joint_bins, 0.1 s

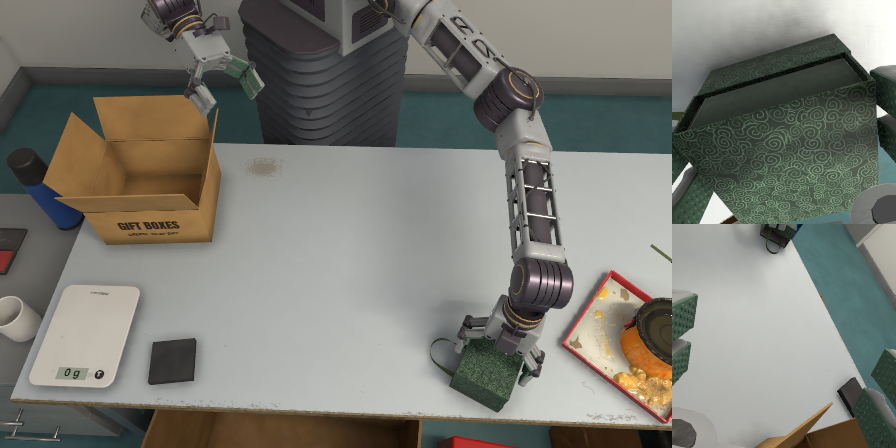R joints 55 7 -51 106 -113 69 -29, 465 239 324, 6 85 -53, 95 12 29, 112. L joints -11 71 23 56 74 -77 -23, 391 888 60, 21 6 -98, -30 95 -1, 112. Torso joints 287. Camera 819 927 968, -38 -43 -82, -74 68 -1

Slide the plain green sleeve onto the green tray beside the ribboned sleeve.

128 128 128 128 128 128 128 255 124 128 133 130 128 127 129 254 128
